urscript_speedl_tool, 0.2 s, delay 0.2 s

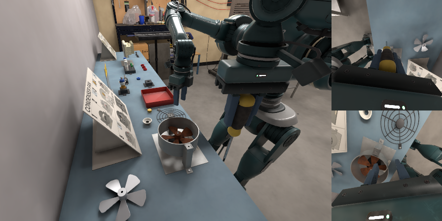R 60 326 566, -1 100 1, 60 0 80, 46. L 153 196 256, 0 100 0, -100 0 -4, 29. Base. Camera 508, 0 56 83, 100 0 0

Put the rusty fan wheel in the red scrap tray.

speedl(in_tool([-0.041, -0.166, 0.122, 0.00, 0.01, -0.28]), a=5) # right
rq_move(148) # right
speedl(in_tool([0.000, 0.000, 0.000, 0.00, 0.00, 0.00]), a=5) # left
rq_move(255) # left
set_base([0.000, 0.000, 0.00])
